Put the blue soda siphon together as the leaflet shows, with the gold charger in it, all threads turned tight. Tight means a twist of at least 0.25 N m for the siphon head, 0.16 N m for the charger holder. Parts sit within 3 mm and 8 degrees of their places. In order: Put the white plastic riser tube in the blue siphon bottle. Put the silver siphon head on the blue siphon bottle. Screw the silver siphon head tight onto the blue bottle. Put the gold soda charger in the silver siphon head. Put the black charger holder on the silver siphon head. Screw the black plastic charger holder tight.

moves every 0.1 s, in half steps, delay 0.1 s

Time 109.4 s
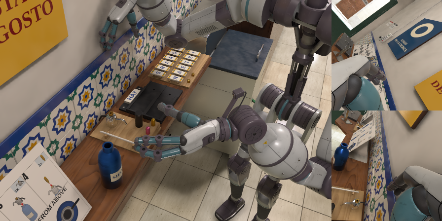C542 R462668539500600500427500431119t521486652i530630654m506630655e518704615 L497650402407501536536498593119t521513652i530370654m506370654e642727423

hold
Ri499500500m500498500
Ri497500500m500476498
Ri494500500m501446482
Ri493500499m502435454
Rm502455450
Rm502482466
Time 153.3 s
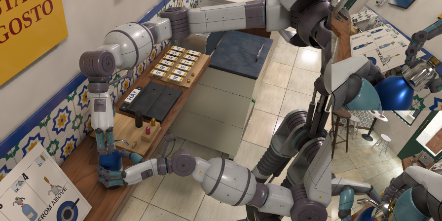C542 R459700435500600502497502400039t521528653i534588654m509588654e514657554 L460728433415520549550501587070t522488653i529398654m506397654e628746407

R501500498499576502500e517554515
R499498498499582502500e525594486
R498498499499586502500e520584472
R498496499499576502500
R498498499501564502500
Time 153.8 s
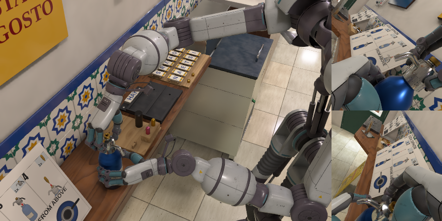C542 R459700435501600500430501429039t520529653i534588654m509589654e519672556 L460728434415520549550501587070t522488653i529398654m506397654e628746407

R498496501501558502500
R500498500501552502500t508524494m499486496
R500498500501534502500
Rt511524495
hold
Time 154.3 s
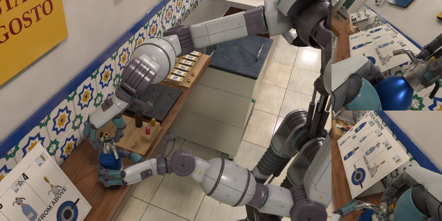C542 R459700434500600499405500469039t515529652i534587654m510589655e519675549 L459728434416520550551501586069t521487653i530399654m507397654e627746406

Rt513525494
Rt510519496i498493498m499489497
Rt503506499i499498499m500496499
Rt499500500i500501500m500501500
Rt499500500
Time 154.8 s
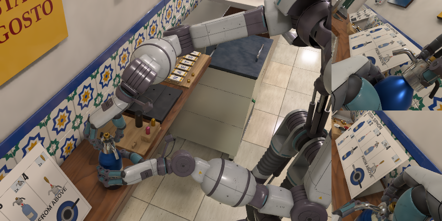C542 R459700434500600500405500469040t516528653i534587654m510589655e519675549 L459728434416520550551501586069t521487653i529399654m507397654e627746405

Rt499500500m500502500
Ri500501500m500502500
Rt499498499i500503500m500504500
Rt501494500i500507500m500506500
Rt504494500m500504500
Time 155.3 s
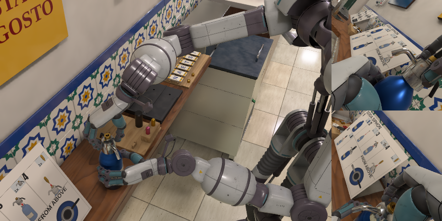C542 R459700434500600500404500470046t515524653i534590654m510592655e519675549 L460728433415520549550501587069t522487653i529399654m506397654e628746407

Rt505497500
Rt504500500
R500500500i499500500 Lt502474498m500510499
hold
hold
R500496500
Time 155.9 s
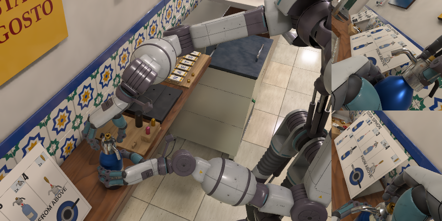C542 R459700434500600500404500470055t521520653i533595654m510596655e519675549 L460728433415520549550501587069t522488653i529399654m506397654e628746407

R500480500
R500462500
R498448499
R498446501502496501500t501501500i500499500m499498499e488466497
R503456505505484505500t501505500i500495500m499494499
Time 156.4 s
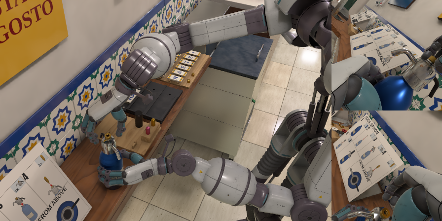C542 R459691434500600500405500470055t521520653i533595654m510596655e517672548 L460728433415520549550501587069t522488653i529399654m506397654e628746407

R505468512507472510500t500508500i500492500m500491500
R513476529510460515500t500510500i500490500m500490500
R518478547512452518500t500502500i500499500m500499500
R523486567510450517500t501510498i500496499m500497498
R530498579510452517500t500500501i500498500m500498500
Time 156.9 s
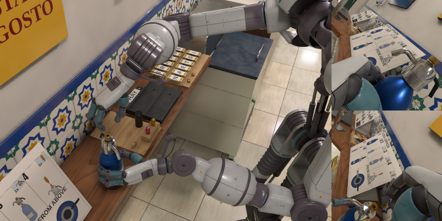C542 R461683442485599507421492440037t521529653i533587654m509587654e517665559 L460728433415520549550501587069t522488653i529399654m506398654e628746407

R537512589512452518500t500502501i500497501m500497501e540494622
R540522594512452516500t500502500i500499500m500499500
R541532597511454513500t501515496i499493498m500494498
R544544594509458513500t499500500i500499500m500500501
R548552588509462513500t499496501m500501501
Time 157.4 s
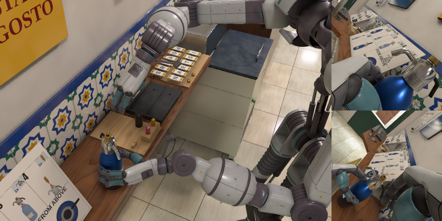C542 R470688467465594506456489411020t522540651i533580653m509581653e528664591 L460728433415520549550501587069t522488653i529399654m506398654e628746407

R549558585509462513500
R549566578507464510500
R548572572507466510500
R550576566507468510500
R550582560508468508500
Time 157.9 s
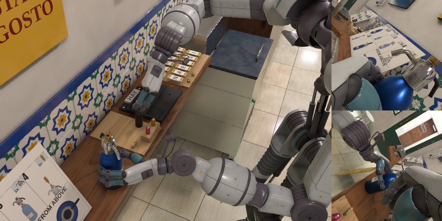C542 R483705488452588499490493401029t521533653i533583655m509583654e548665617 L460728433415520549550501587069t522488653i529399654m506397654e628746407

R547584553508470508500e556488551
R546582544506474508500e549488541
R539566532505480505500
R526544520503486505500
R512524510
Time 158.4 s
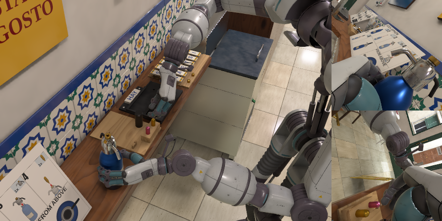C542 R494724500446584492514499401029t521533653i533583655m509583654e563662630 L460728433415520549550501587069t522488653i529399654m506397654e628746407

hold
hold
hold
R500502500
hold
R500502500502496501500
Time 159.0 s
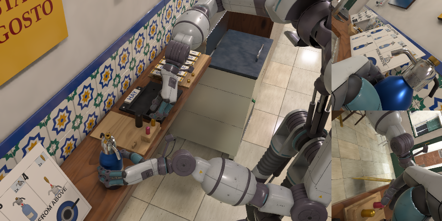C542 R495726501446583491515500401029t521533653i533583655m509583654e564662631 L460728433415520549550501587069t522488653i529399654m506397654e628746407

R500506500502490501500
R498510501502484501500
R498514501502480501500
R499524502501484498500
R500534500501492498500
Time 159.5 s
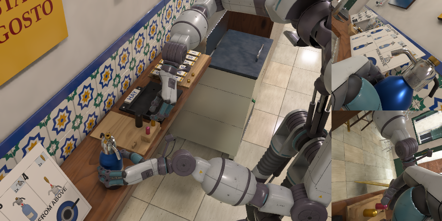C542 R495728501446583487526502404029t521533653i533583655m509583654e563661631 L460728433415520549550501587069t522488653i529399654m506397654e628746407

R500542500
R501542498
R500530500
hold
R500502500
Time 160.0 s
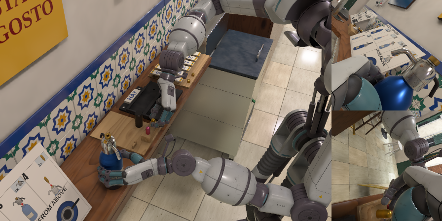C542 R495738500448584485530502405029t521533653i533583655m509583654e563665629 L460728433415520549550501587069t522488653i529399654m506397654e628746407

Rt500502500i500498500m500499500
Rt500505500i500495500m500495500
hold
Rt500504500i500495500m500495500
Rt500503500i500495500m500495500
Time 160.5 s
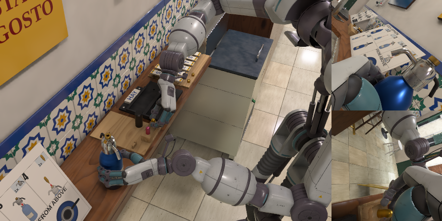C542 R495738500447584485530502405021t521537653i533579655m509579654e563665629 L460728433415520549550501587069t522488653i529399654m506397654e628746407

Rt500503500i500494500m500495500
Rt500504500i500493499m500495500
Rt500504500i500492499m500495500
Rt500499500i500493499m500501500
Rt500502500i500500499m500499500
